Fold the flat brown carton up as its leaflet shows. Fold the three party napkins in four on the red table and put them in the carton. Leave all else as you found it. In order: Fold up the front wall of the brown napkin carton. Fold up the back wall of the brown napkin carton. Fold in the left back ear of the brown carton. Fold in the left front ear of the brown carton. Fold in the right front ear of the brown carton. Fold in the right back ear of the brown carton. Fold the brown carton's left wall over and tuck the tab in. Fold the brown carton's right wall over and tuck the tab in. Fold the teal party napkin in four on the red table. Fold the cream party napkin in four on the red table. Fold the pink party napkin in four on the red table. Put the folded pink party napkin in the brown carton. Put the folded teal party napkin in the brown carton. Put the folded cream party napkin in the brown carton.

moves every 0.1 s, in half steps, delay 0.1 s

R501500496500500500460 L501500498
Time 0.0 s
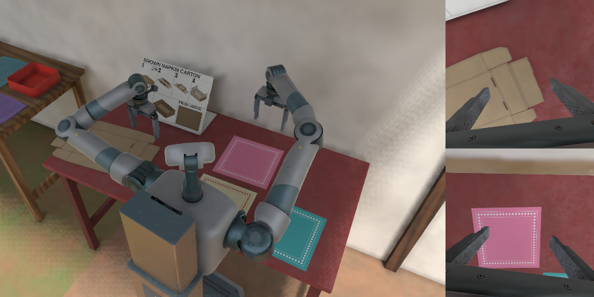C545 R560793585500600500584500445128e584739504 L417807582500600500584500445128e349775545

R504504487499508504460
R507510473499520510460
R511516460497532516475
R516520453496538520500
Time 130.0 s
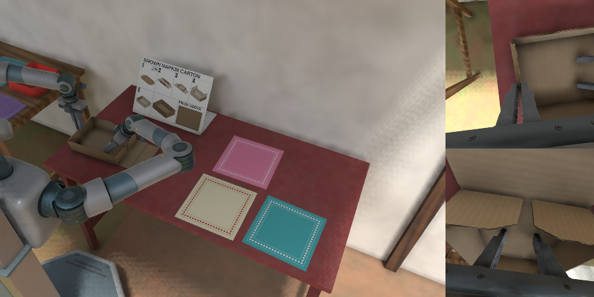C545 R368836588439576523465500406057e466774510 L332822602499600500594501465009e251735589

L498506499
L500506500498500499504
R498522499 L500506500500500500500
R498522499 L501506498500500500492
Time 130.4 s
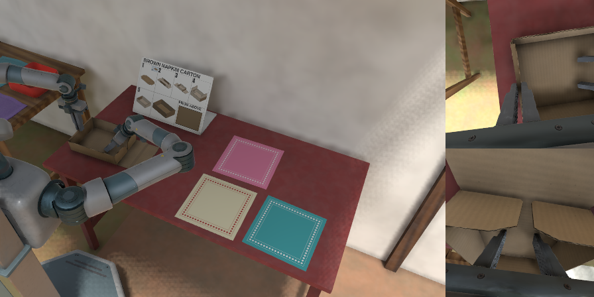C545 R368836588439576523465500406057e466774511 L332823602500600500593501464009e250736590

R498522499499500497500 L501506498
R498522499 L501506498
R498522499 L501506498
R498522499 L501508498
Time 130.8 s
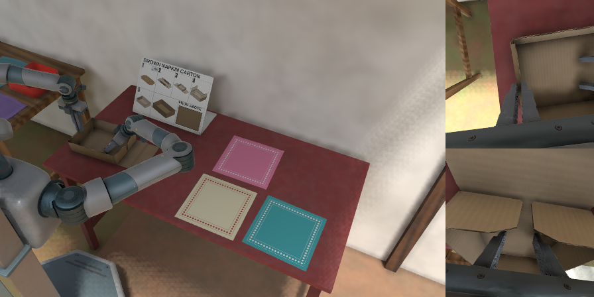C545 R368837588439576523465500406057e466775511 L331824602499600500593501465008e250737590

R498522499 L503508499
R498522499 L503508497
L503510497
L503512497
hold
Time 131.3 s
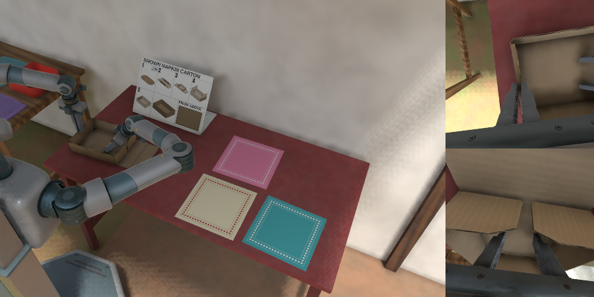C545 R368837588439576523465500406057e466775511 L331824602499600501593501465008e251737590

hold
L501514498499500497512
L498508499
L496498501
R499524497 L495482503
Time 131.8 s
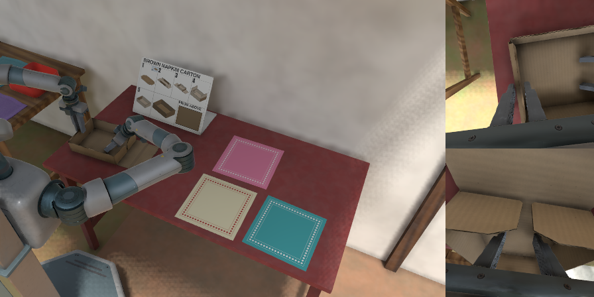C545 R368837588439576523465500406057e466775511 L332825602500600500593500464020e250738590

L498476499500500500500
L501476498
L501484498
hold
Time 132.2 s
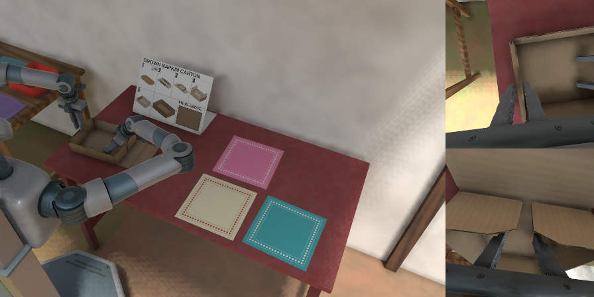C545 R368837588439575523465500406057e466775510 L332821602500600500593500464020e250736589

hold
hold
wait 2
L500502500500500500480
hold
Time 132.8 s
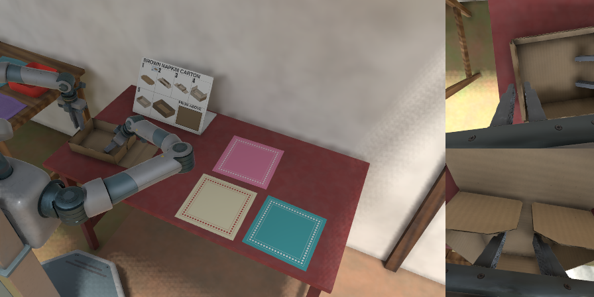C545 R368837588439576523465500406057e466775510 L332821602500600500593500464015e250736589

hold
L497502501
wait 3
L498504499
L498506499
L498508499
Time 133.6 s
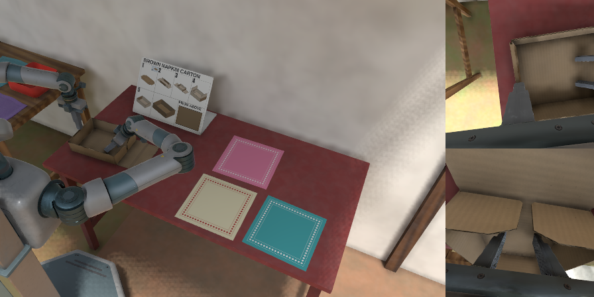C545 R368837588439576523465500406057e466775510 L332821602500600500593500464000e250736589

L497510501
L497512501
L497512501
L498512499
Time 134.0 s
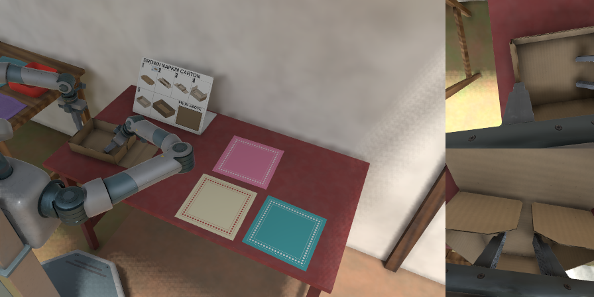C545 R368837588439576523465500406057e466775510 L332822602500600500593500464000e250736590

L500510500
L500510500
L500510500e504496499
L498514499e504496499
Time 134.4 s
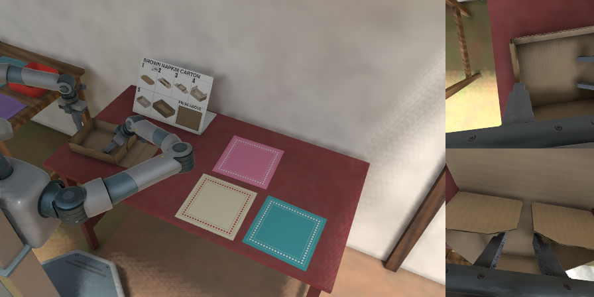C545 R368837588439576523465500406057e466775511 L332823602500600500593500464000e250737590

L497516501
L497518501
L497520501
L497522501
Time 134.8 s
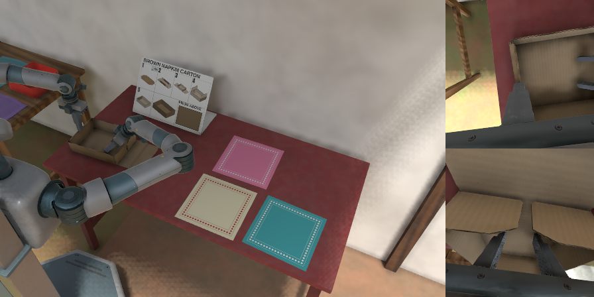C545 R368837588439575523465500406057e466775511 L332823602500600500593500464000e251736590

L497526501
L497528501
L497530501
L499504502
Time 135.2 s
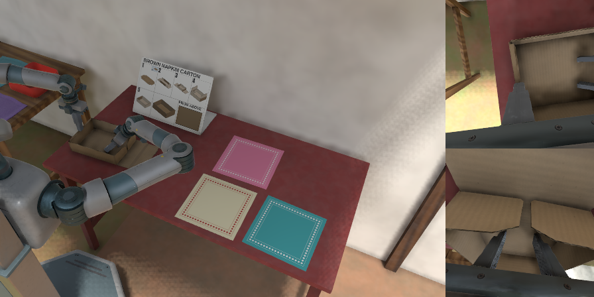C545 R368837588439575523465500406057e465775511 L332823602500600500593500464000e251736590

L497504501
hold
hold
L497504501
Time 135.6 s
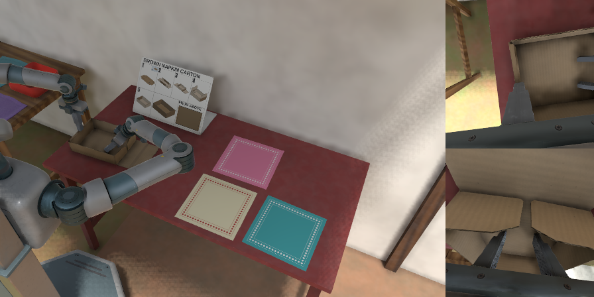C545 R368837588439575523465500406057e466775511 L332823602499600500593501464000e251736590

hold
R498522499
R498504499 L497500501
R499482497499500497490 L496494501501500498500
R504454495504492493500 L496490501
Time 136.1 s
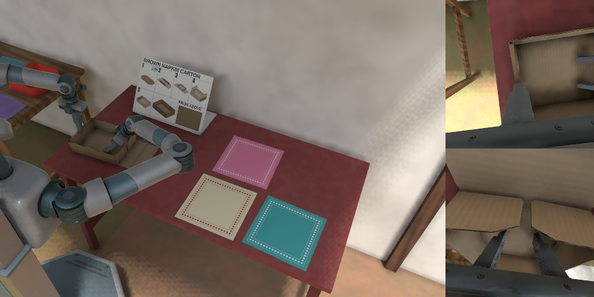C545 R369836588439576523465500406047e465774511 L332823602500600500593500464000e250736590

R511428491511482491490 L494490500501500498526
R527418484519474487500
R540424480521470486492 L494500498
R550444477523468487500 L496506499
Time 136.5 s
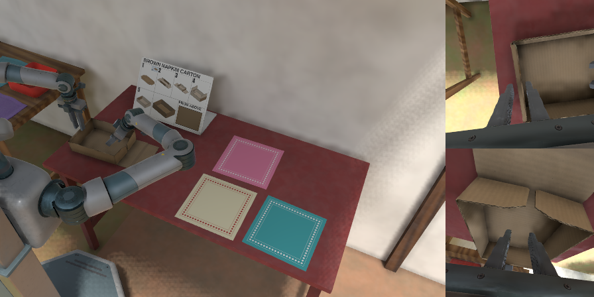C545 R372824586441578522476509403029e467769508 L331821602500600500593500465026e249736589

R552462477523466487495e524482459 L498514499
R550482477523464487500 L498528499
R547490480525464487496 L498546499
R544496481523464489500 L496558499
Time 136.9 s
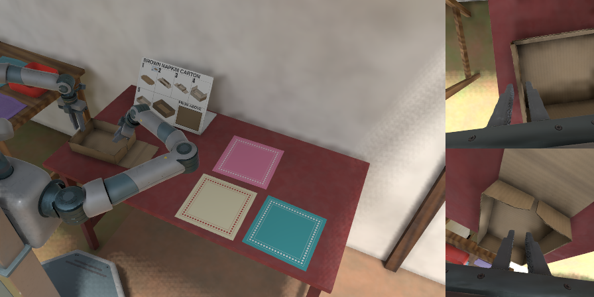C545 R380819583442579522494522403020e470767503 L331824602500600500593500465026e249737590

R542500482523466489495 L498564499
R542500482523466489500 L498558499e510522509
R540500482525466489496 L498548499
R542500482525464489500 L499532497
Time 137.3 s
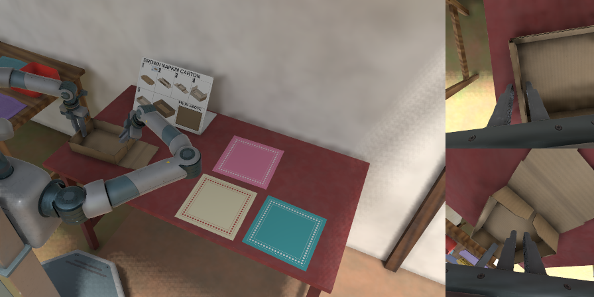C545 R388819580443580521517536408011e474769496 L331834602500600500593500464026e250742592

R542500482525464489497
R544500483523466489500 L498508499
R546502482523466489495
R547500480523466489500
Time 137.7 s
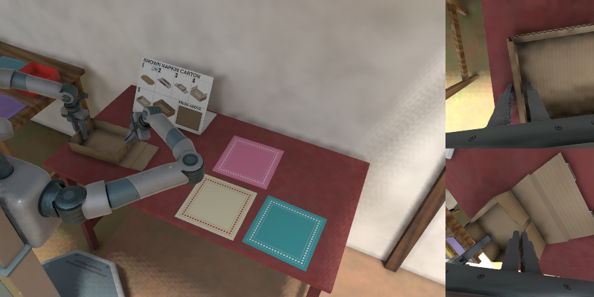C545 R396819577444580521537546419000e476771491 L331836602500600500593500464026e251743592

R551500479523464489500
R556502477523464489500
R563506475525464489500
R571516471525466489500e520510447
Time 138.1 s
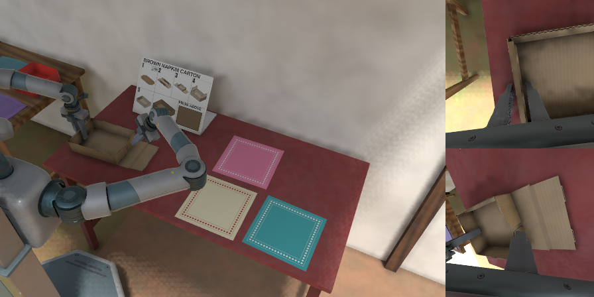C545 R405819574445581520554553435000e479773485 L331836602500600500593500464026e251743592

R580524468525466489500e517512442
R585534465523466489500e518510441
R585544465523464489500
R576554468520466490500
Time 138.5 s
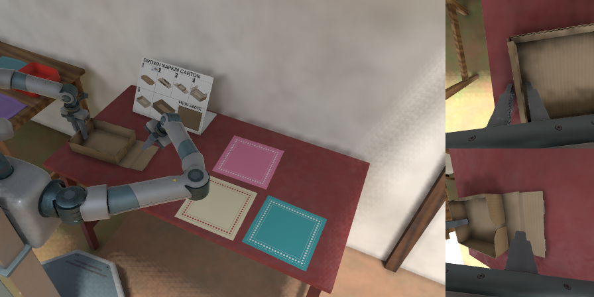C545 R418823569445581521568557455000e482775475 L331836602500600500593500464026e250743592

R563562475518470489500
R542564480513478492500
R525562487
R511546493
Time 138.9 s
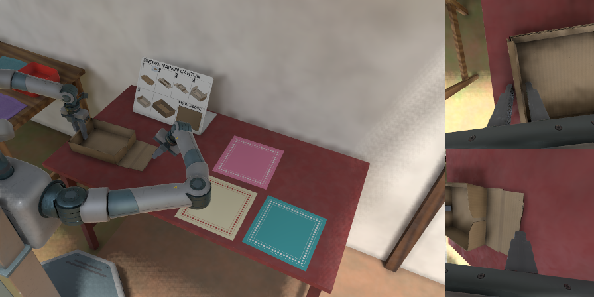C545 R427833565446582520576557470000e483779469 L331836602500600500593500464026e250743592

hold
hold
hold
hold
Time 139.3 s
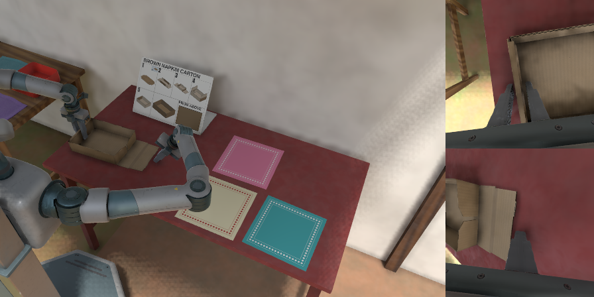C545 R428837565446582520577557470000e483781469 L331836602500600500593500464026e250743592

hold
hold
R499500497
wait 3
R498500499 L498502499500500500495
hold
L498500499500500500495
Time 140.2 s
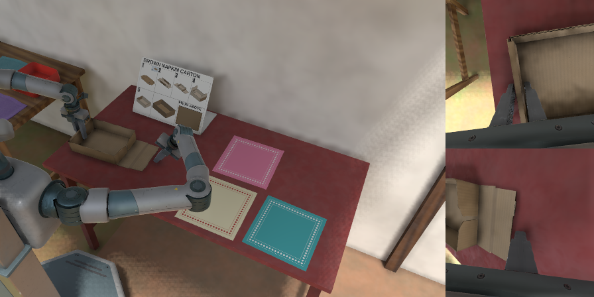C545 R428836565446582520577557470000e483781469 L331836602500600500593500464021e250743592

hold
L498500499500500500495
hold
L498502499500500500497
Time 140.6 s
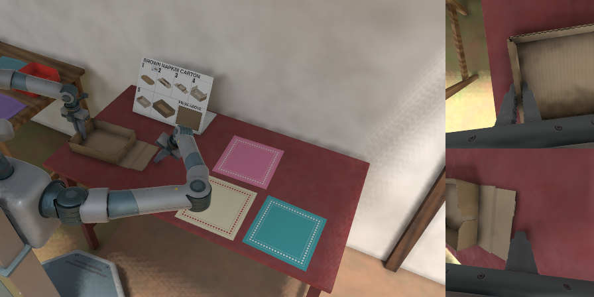C545 R428836565446582520577557470000e483781469 L331836602500600500593500464011e251743592

hold
L497502497500500500497
hold
hold
L498502499
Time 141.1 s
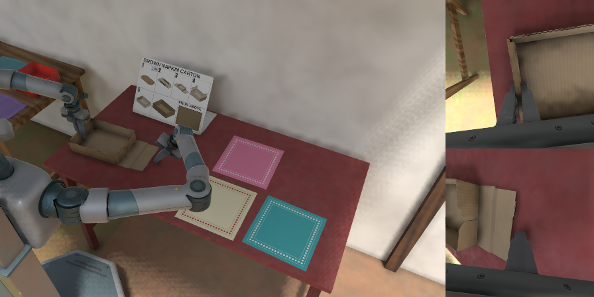C545 R428836565446582520577557470000e483781469 L331836602500600500593500465009e250743592

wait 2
L498502499499500496500
L498500499498500493500
L496500501497500491500
L496500501496500488500
L496500501496500486500
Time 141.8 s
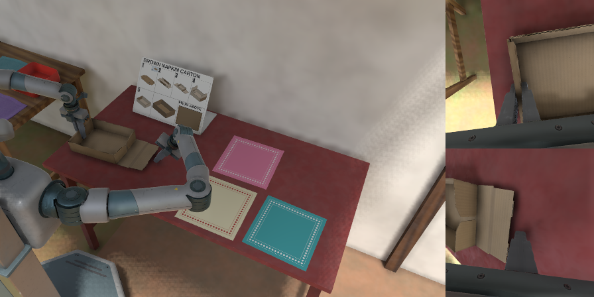C545 R428836565446582520577557470000e483781469 L331836602503600499593496464009e247745592

L496500499494500485500
L496500499496500488500
L496500499497500491500
L498500499498500493500
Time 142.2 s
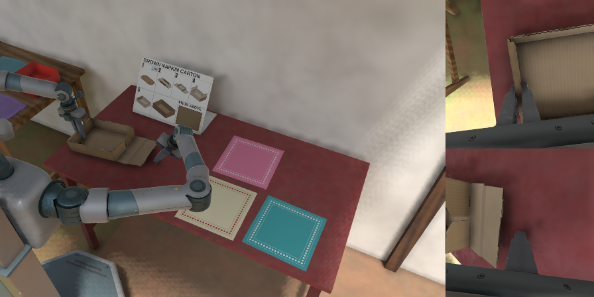C545 R428836565446582520577557470000e483781469 L331836602510599496593489465009e242747591

hold
hold
hold
hold
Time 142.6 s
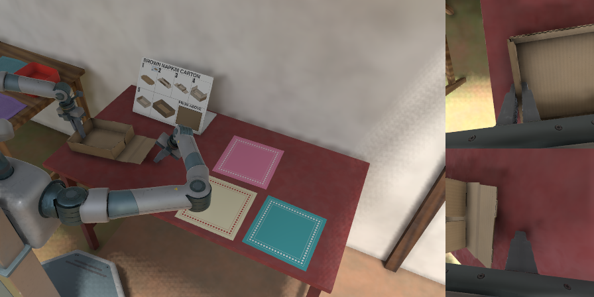C545 R428836565446582520577557470000e483781469 L331836603512599496593487465009e241748591

hold
L497500497
hold
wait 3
R484498505501500503500
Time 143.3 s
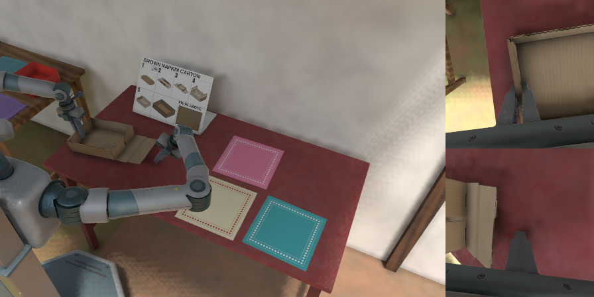C545 R428836565446582520577557470000e483781469 L331836602512599496593487465009e241748591

R468498513503500503500
R456498517
R454498517
R459498516
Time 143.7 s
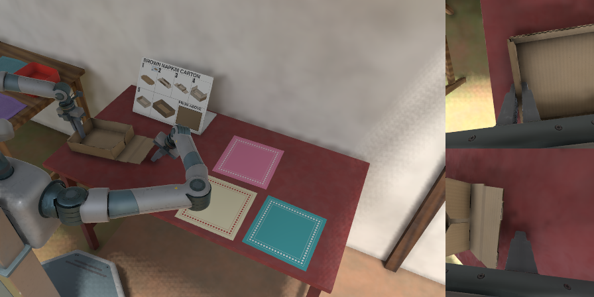C545 R423836567445581521576559471000e482781472 L331836602512599496593487465009e241748591

R467496512 L498500499500500500500e506490500
R475494506 L499500497501500503500
R482490503 L499502497502500507500
R489488501 L499502497503500509500
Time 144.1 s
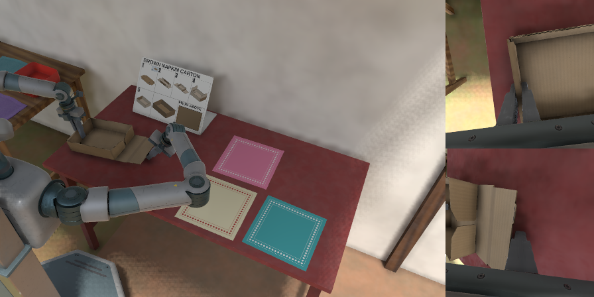C545 R418835569445581521576559471000e482781474 L331836602511599496593488465009e242746591

R491484501 L500502500504500512500
R488478504 L500502500506500513500
R484472505 L501502498504500512500
R484466505 L499504497503500509500
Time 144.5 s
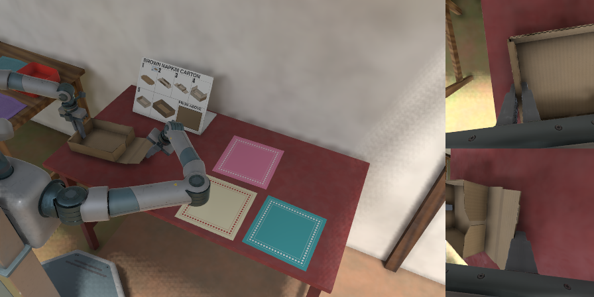C545 R417832569445581521576559471000e481780475 L331836602504600499593496465009e247744592

R482462504499500496512 L499504497504500508500
R479456506497500491500 L498504499503500505500
R472450508493500483524e489456545
R465446511490500473500e481440565 Le510496501
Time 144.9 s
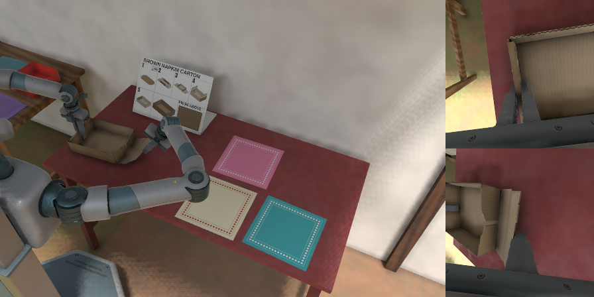C545 R414825570449584520578555470007e481776479 L331836602501600500594499465009e249744592

R458442513488500467530
R450448517487500462500
R446456518487500464510
R440468522489500469500
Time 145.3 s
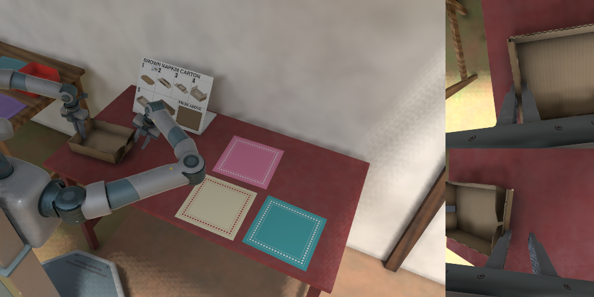C545 R408817573463592514586539467046e477768489 L331836602501600500593499464009e250743592

R438478522491500476500
R453488516
R472494508
R489498503
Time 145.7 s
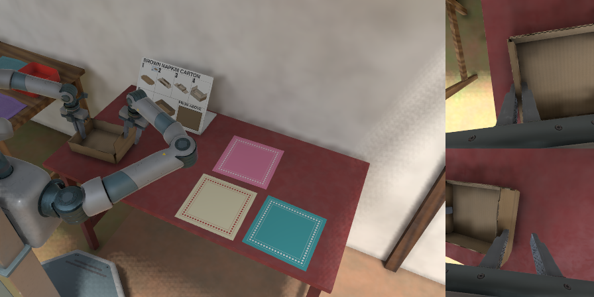C545 R399814576476597509590526466046e469760504 L331836602501600500593499464009e250743592

hold
hold
R484500505
R472502510
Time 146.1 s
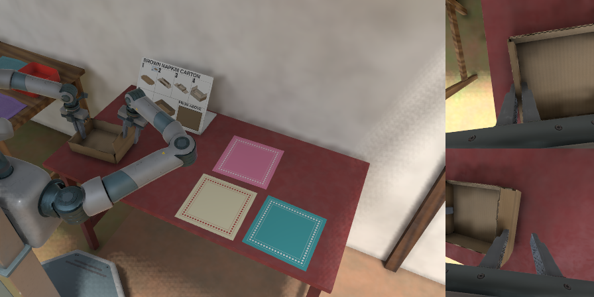C545 R399814576476597510590526466046e468760505 L331836602501600500593499464009e250743592

R460506512
R458512513e480492527
R458520513e480496527
R460526512e480500527
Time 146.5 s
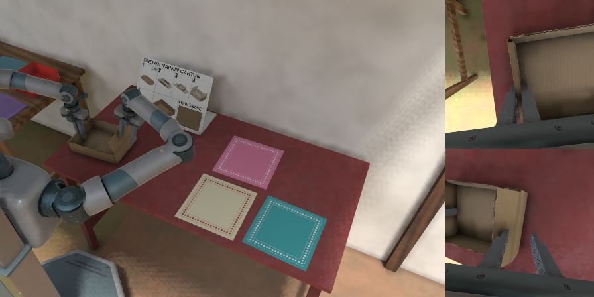C545 R393815578476597509590526466046e465759509 L331836602501600500593499465009e250743592

R465530511e483512526
R470534509 L499502497
R477534507
R484532503
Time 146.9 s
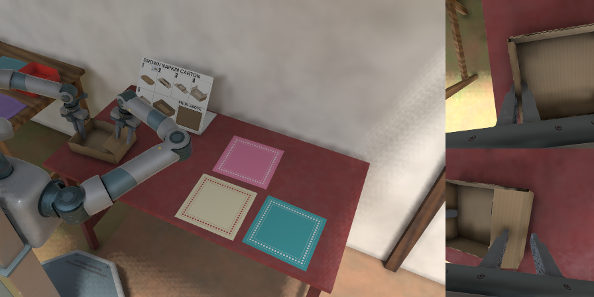C545 R389820580476597509590526466046e463761513 L331836602500600500593500465009e250743592

R489532501
R494530500
R496530499
R499530497
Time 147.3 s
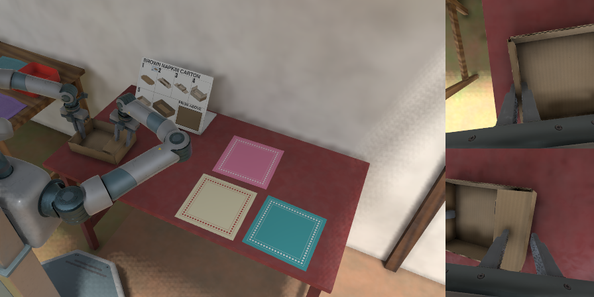C545 R387824581475596510590527466047e463764514 L331836602500600500594500465009e250743592

R501530498
R503530497
R503522497
hold
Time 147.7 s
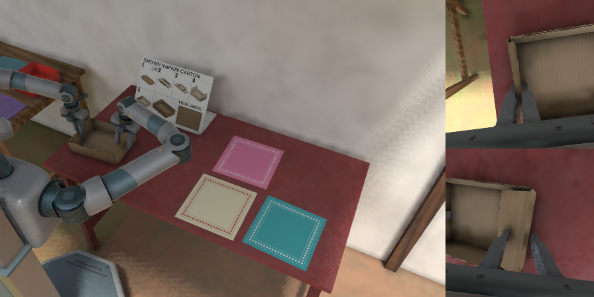C545 R388828581475596510590527466047e463766513 L331836602500600500594500465009e250743592

hold
hold
R501516498497500495500
R501522498495500490494
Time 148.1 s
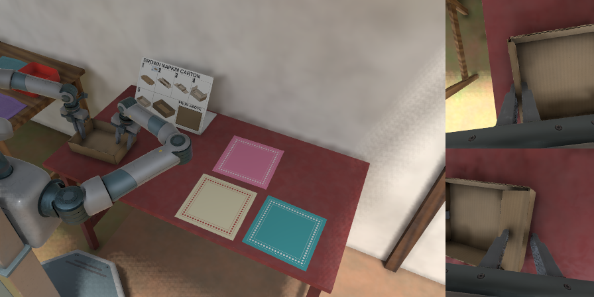C545 R388828581475596510590527466047e463766513 L331836602500600500594500465009e250743592

R501528498494500481500
R501530498491500476494
R501532498489500471500
R501532498489500469495
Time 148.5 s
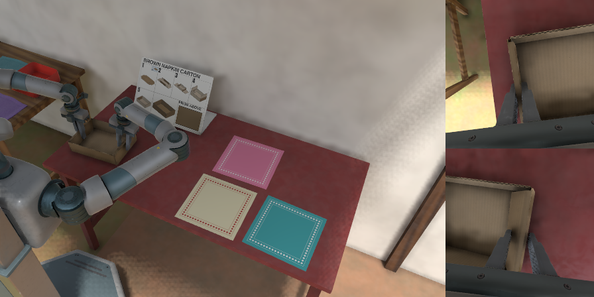C545 R388832581485599506592516465035e459765519 L331836602500600500594500465009e250743592

R501530498490500472500
R503524499491500476500
R503516497
R501510498497500491500
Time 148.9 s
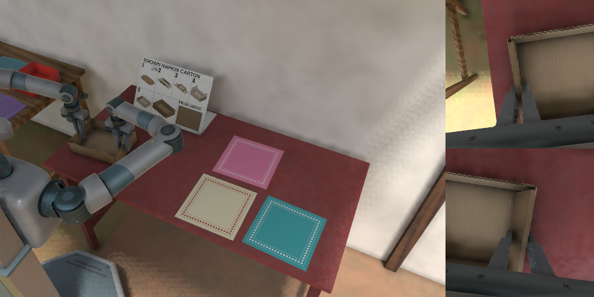C545 R388835581498600501594502465031e453763525 L331836602500600500594500465009e250743592

hold
hold
hold
R501502498500500500495
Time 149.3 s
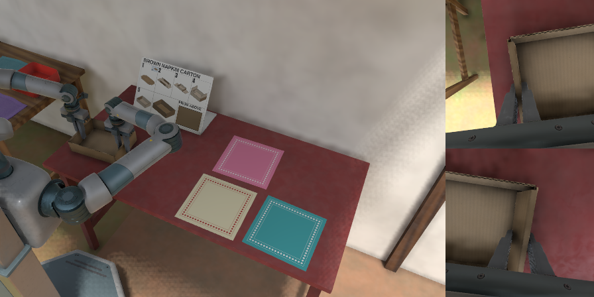C545 R388836580500600501594501465031e452763526 L331836602500600500594500465009e250743592

R503504497e504492495
R506504496498500499494
R506504496499500497500
R508504496
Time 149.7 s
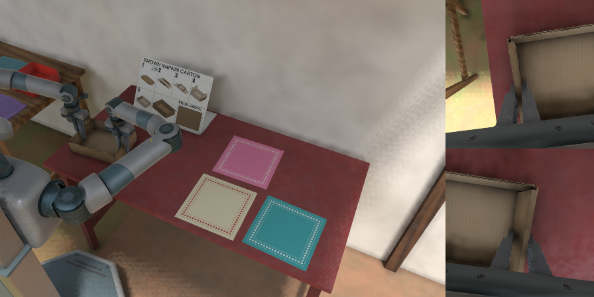C545 R388836580498600501594502465025e453762525 L331836602500600500594500465009e251743592

R508504494499500496494
hold
hold
R508504496497500495494
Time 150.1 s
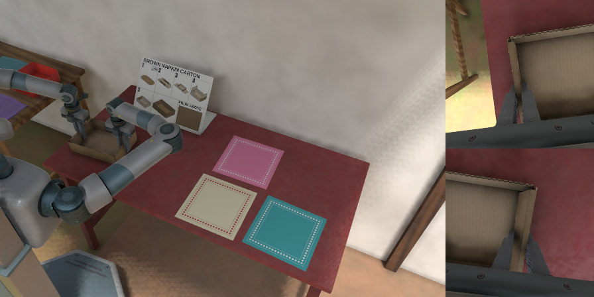C545 R389836580498600501594502465022e454762524 L331836602500600500593500464009e251743592

hold
hold
R505504497497500495494
hold
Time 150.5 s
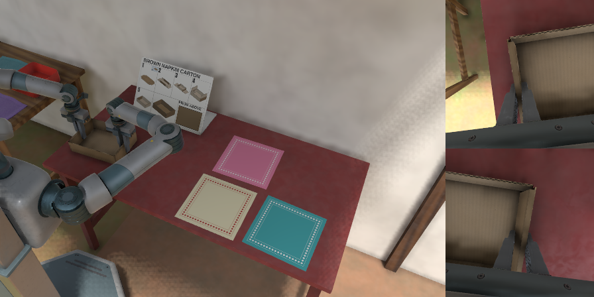C545 R389835580498600501594502465018e454762524 L331836602500600500593500465009e251743592

hold
R503504497497500495494
hold
hold
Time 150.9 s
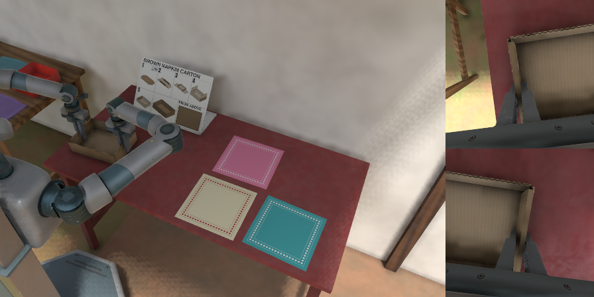C545 R389835580499600501594502465015e454762524 L331836602500600500594500465009e251743592

R501506498499500497495
R501506498499500497494
R501504498
R499504497499500497496
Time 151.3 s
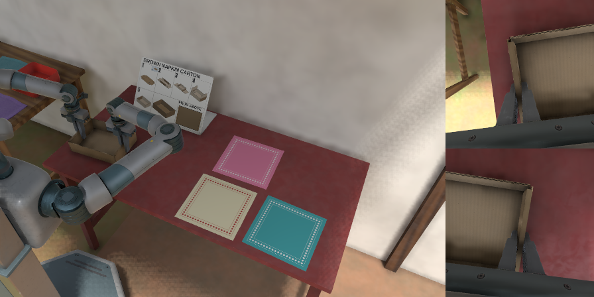C545 R390835580499600501594501465011e454762524 L331836602500600500594500465009e250743592

hold
hold
hold
R498504499500500500497
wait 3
